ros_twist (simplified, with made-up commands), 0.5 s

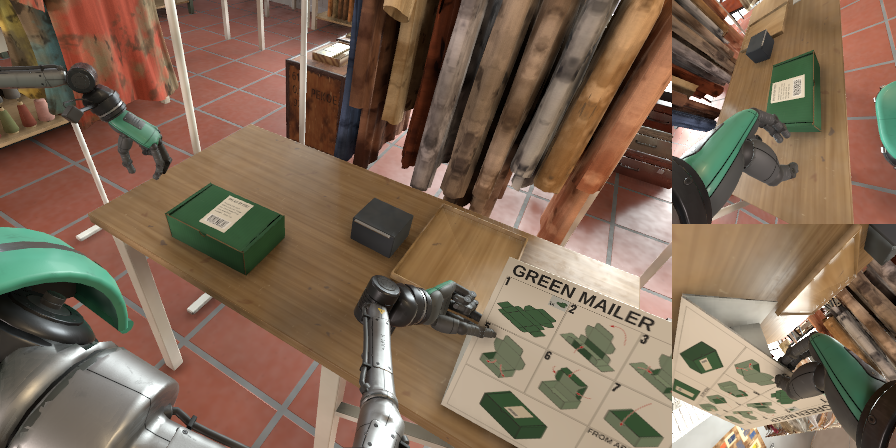R 510 -556 149, 21 -97 -9, 83 22 -51, 0, tips 15 39 124, 23 53 125, 6 53 124, -10 42 56, -22 42 51. L 465 251 166, -8 12 -99, -55 82 15, 40, tips 15 -19 125, 24 -74 125, 6 -74 125, -10 -40 66, -21 -39 59. Base. Camera 24 -500 714, 66 35 -66, 52 -85 7

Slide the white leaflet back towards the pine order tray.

right_twist: {linear: {x: 0.000, y: 0.062, z: -0.001}, angular: {x: 0.00, y: 0.00, z: 0.00}}
right_gripper: {position: 0.000}
right_thumb: {thumb_x: 0.000, thumb_y: 0.000, thumb_z: 0.000}
right_index: {index_x: 0.000, index_y: 0.000, index_z: 0.000}
right_middle: {middle_x: 0.000, middle_y: 0.000, middle_z: 0.000}
right_ring: {ring_x: 0.000, ring_y: 0.000, ring_z: 0.000}
right_little: {little_x: 0.000, little_y: 0.000, little_z: 0.000}
left_twist: {linear: {x: 0.000, y: 0.000, z: 0.000}, angular: {x: 0.00, y: 0.00, z: 0.00}}
left_gripper: {position: 0.040}
left_thumb: {thumb_x: 0.000, thumb_y: 0.000, thumb_z: 0.000}
left_index: {index_x: 0.000, index_y: 0.000, index_z: 0.000}
left_middle: {middle_x: 0.000, middle_y: 0.000, middle_z: 0.000}
left_ring: {ring_x: 0.000, ring_y: 0.000, ring_z: 0.000}
left_little: {little_x: 0.000, little_y: 0.000, little_z: 0.000}
cmd_vel: {linear: {x: 0.000, y: 0.000}, angular: {z: 0.000}}
